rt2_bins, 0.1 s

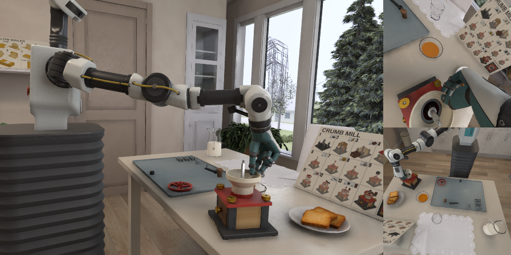R 525 -587 910, -32 -4 -95, 92 22 -33, 3, tips 15 36 124, 24 55 125, 6 53 125, -10 43 56, -22 41 51. Base. Camera -38 -1205 1143, 47 87 -12, 88 -47 3

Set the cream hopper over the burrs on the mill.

0 128 128 133 128 128 128 205 128 123 128 128 134 128 128 135 128 128 127 131 128 128 130 128 128 128
